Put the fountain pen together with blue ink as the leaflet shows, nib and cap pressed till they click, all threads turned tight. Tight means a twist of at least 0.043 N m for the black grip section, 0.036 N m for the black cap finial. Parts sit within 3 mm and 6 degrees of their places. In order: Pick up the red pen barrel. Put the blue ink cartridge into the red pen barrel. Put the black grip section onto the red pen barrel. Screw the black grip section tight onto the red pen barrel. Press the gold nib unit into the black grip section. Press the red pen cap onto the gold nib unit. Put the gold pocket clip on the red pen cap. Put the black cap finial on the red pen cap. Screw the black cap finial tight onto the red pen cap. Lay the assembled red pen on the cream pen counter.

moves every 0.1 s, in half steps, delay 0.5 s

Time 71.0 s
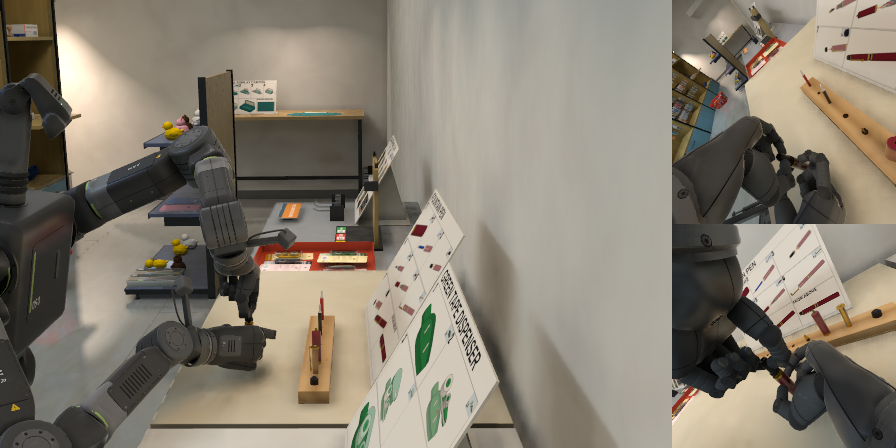C513 R461636610508529595600503491002t517534606i519558606m507545563r490543556l478541551e399640498 L460627608499600500483500401000t518465605i520443607m507457571r490460562l479461556e433558653

L501500502498618501500m500499498r500499498e486528614
L501500502498618501500
L501500502498608501500
L500500500498598501500i500508496m500499499r500499499l500499499e486540572
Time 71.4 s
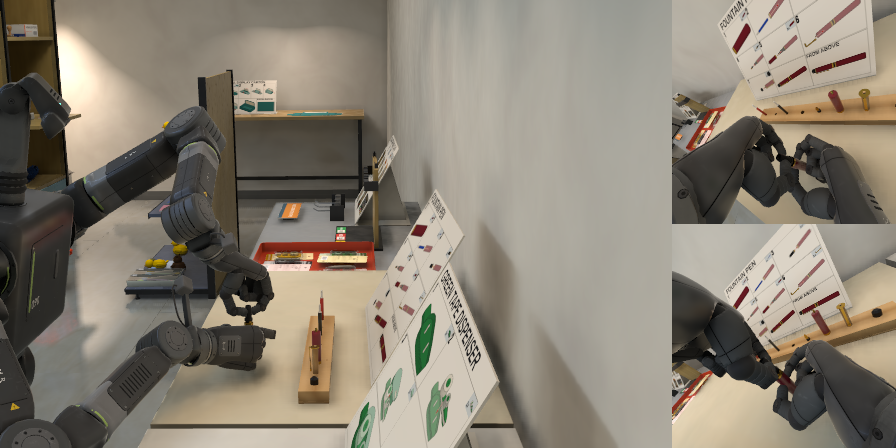C513 R461636610508529595600503491002t517534607i519558606m507545563r490543556l478541551e399640498 L461627608499600501416500447001t518466606i519444608m506457566r490460559l479461553e430552668

L502500499498590501500
L502500499498586501500
L500500500499582503500e504542526
L500500500499580503500
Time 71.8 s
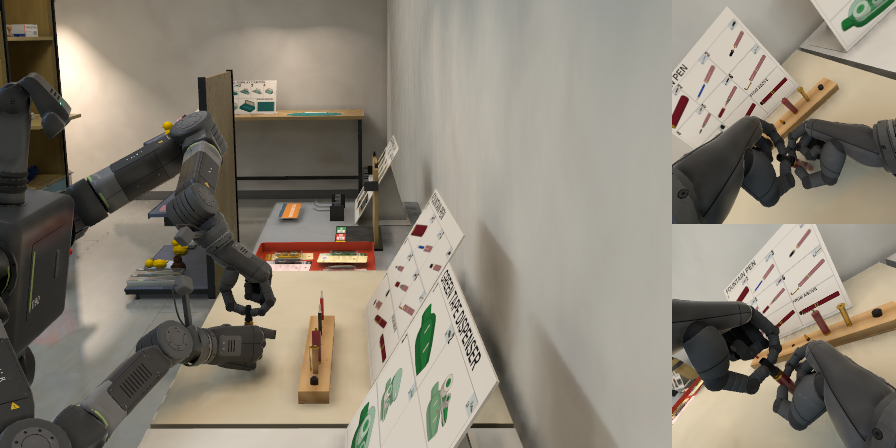C513 R461636610508529595600503491002t517534607i519558606m507545563r490543556l478541551e399640498 L461627608499600501401499515001t518466606i520444608m506456564r490459557l479460552e428557690

Rt503521488 L501500497498584504500
L501500497499586503500e527562483
L499500498499596503500
L496500498499610503500e541552437
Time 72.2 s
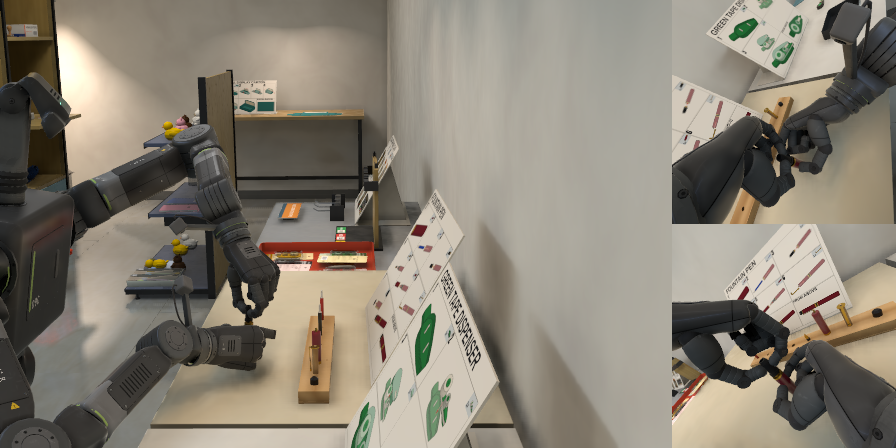C513 R461636610508529595600503491002t517534607i519558606m507545563r490543556l478541551e399640498 L461627608501600502438499579002t518466606i519444608m506455563r490458556l478459551e426565701

L496500498500618504500
L496500498502622503500e541528395
L496500498501620502500
L494500499501620502500i501507497r499499500e527506380
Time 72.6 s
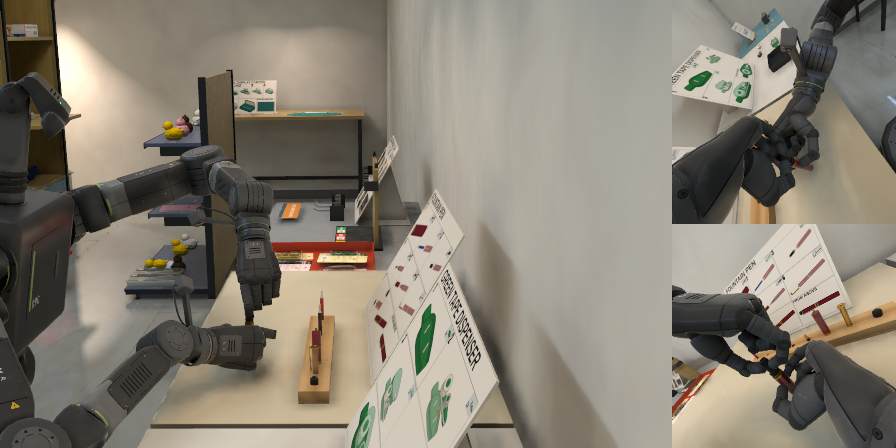C513 R461636610508529595600503491002t518534606i519558606m507545563r490543556l478541551e399640498 L461627607501600501491499600002t518466606i519444608m506455563r490458556l478459551e429576701

L494500499502592503500t500497499i500503499
L496498500502552503500t500501500i499500500r500501500
Li500499500r501501500
Lt500502500i500498500
